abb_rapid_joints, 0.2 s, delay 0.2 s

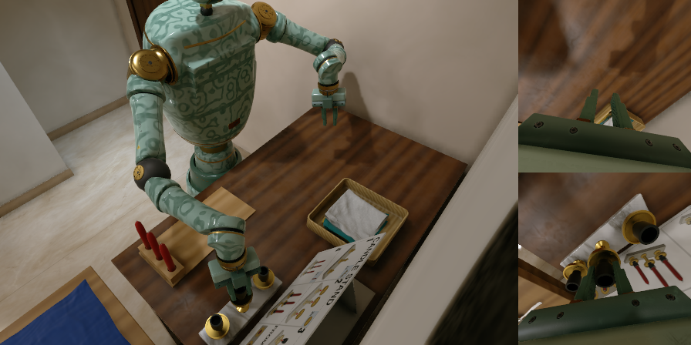R joints 60 37 -32 60 77 -107 64, 616 -438 111, 19 -8 -98, 45 89 1, 29. L joints 60 46 -55 125 109 -132 50, 438 206 179, 19 1 -98, 87 46 18, 24. Torso joints 312. Base. Camera 897 -651 897, -48 50 -72, 74 67 -2
T_ROB_R: MoveAbsJ [59.6,37.1,-31.6,59.8,76.7,-107.4,63.9], vmax, fine, tool0;
T_ROB_R: g_MoveTo 29.3;
T_ROB_L: MoveAbsJ [60.4,45.8,-55.0,124.5,108.9,-131.7,50.1], vmax, fine, tool0;
T_ROB_L: g_MoveTo 24.3;
Set_torso [311.9];
Set_base [0.0,0.0,0.0];

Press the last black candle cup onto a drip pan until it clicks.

T_ROB_R: MoveAbsJ [59.9,37.4,-31.4,60.5,77.2,-108.3,64.6], vmax, fine, tool0;
T_ROB_R: g_MoveTo 27.7;
T_ROB_L: MoveAbsJ [60.3,45.9,-55.0,124.6,108.8,-131.7,50.1], vmax, fine, tool0;
